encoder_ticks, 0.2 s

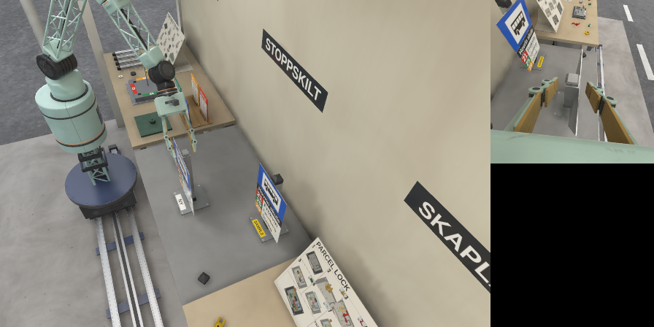R joints 51 32 114 91 -24 -60, 463 -753 344, 0 -65 -76, -100 -1 0, 76. Torso joints 148. Base. Camera 258 -1764 1379, 30 60 -74, 91 -41 4
2627,2412,3342,3080,1772,1368,76,148,0,0,2048

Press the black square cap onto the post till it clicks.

2621,2375,3350,3148,1770,1296,76,148,0,0,2048
